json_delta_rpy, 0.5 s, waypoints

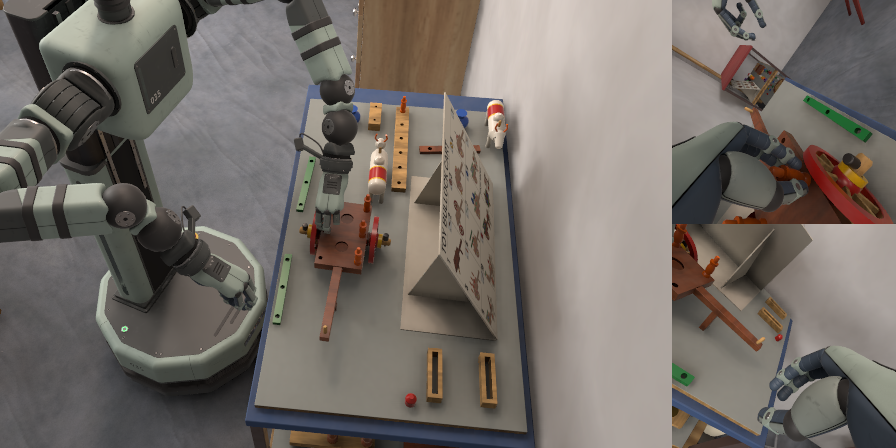R 469 -334 184, 8 0 -100, 99 8 8, 18, tips 13 24 105, 19 55 106, 5 54 106, -9 33 55. L 516 -61 114, 3 -4 -100, -25 97 -4, 9, tips 12 -28 105, 21 -49 106, 5 -50 106, -8 -35 51. Base. Camera 859 -834 1171, -24 58 -78, 92 40 2

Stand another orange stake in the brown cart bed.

{"right": {"position": {"x": 0.0, "y": -0.1, "z": -0.1}, "grip": 0.23, "thumb": {"thumb_x": 0.2, "thumb_y": 0.1, "thumb_z": 0.0}, "index": {"index_x": 0.0, "index_y": 0.1, "index_z": 0.0}, "middle": {"middle_x": -0.8, "middle_y": -0.8, "middle_z": 0.0}, "ring": {"ring_x": 0.0, "ring_y": 0.0, "ring_z": 0.1}}, "left": {"position": {"x": 0.0, "y": 0.2, "z": -0.1}, "grip": 0.27, "thumb": {"thumb_x": -0.1, "thumb_y": 6.6, "thumb_z": 0.0}, "index": {"index_x": 0.0, "index_y": -7.7, "index_z": -0.1}, "middle": {"middle_x": 0.0, "middle_y": -7.3, "middle_z": 0.0}, "ring": {"ring_x": 0.0, "ring_y": 0.0, "ring_z": 2.0}}, "base": {"forward": 0.0, "left": -0.1, "turn_left": 0.0}}
